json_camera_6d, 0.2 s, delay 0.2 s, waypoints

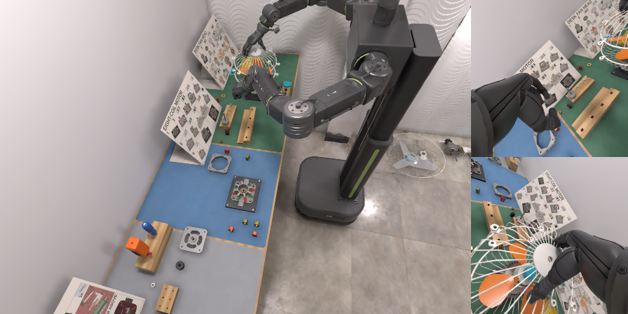R 105 -551 1395, 9 57 82, -91 38 -16, 81, tips 14 -17 101, 14 95 101, 4 95 102, -7 99 97, -23 85 87. L 33 -269 1178, 15 45 88, 89 33 -32, 12, tips 14 -22 90, 15 -56 92, 5 -37 62, -8 -34 55, -18 -34 49. Base. Camera 1127, -9 -57 -82
{"right": {"position": [0.105, -0.551, 1.395], "rotation": [0.399, 0.730, -0.554, -0.912, 0.377, -0.160], "gripper": 0.081, "thumb": [0.014, -0.017, 0.101], "index": [0.014, 0.095, 0.101], "middle": [0.004, 0.095, 0.102], "ring": [-0.007, 0.099, 0.097], "little": [-0.023, 0.085, 0.087]}, "left": {"position": [0.033, -0.269, 1.178], "rotation": [0.438, -0.828, 0.350, 0.886, 0.331, -0.325], "gripper": 0.012, "thumb": [0.014, -0.022, 0.090], "index": [0.015, -0.056, 0.092], "middle": [0.005, -0.037, 0.062], "ring": [-0.008, -0.034, 0.055], "little": [-0.018, -0.034, 0.049]}, "base": [0.000, 0.000, 0.000]}

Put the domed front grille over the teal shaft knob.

{"right": {"position": [0.104, -0.539, 1.427], "rotation": [0.380, 0.744, -0.550, -0.921, 0.362, -0.146], "gripper": 0.081, "thumb": [0.013, -0.003, 0.105], "index": [0.017, 0.088, 0.104], "middle": [0.003, 0.092, 0.104], "ring": [-0.011, 0.097, 0.098], "little": [-0.024, 0.086, 0.087]}, "left": {"position": [0.034, -0.269, 1.177], "rotation": [0.438, -0.828, 0.350, 0.886, 0.331, -0.325], "gripper": 0.011, "thumb": [0.014, -0.022, 0.090], "index": [0.015, -0.056, 0.091], "middle": [0.005, -0.037, 0.062], "ring": [-0.008, -0.034, 0.056], "little": [-0.018, -0.034, 0.049]}, "base": [0.000, 0.000, 0.000]}
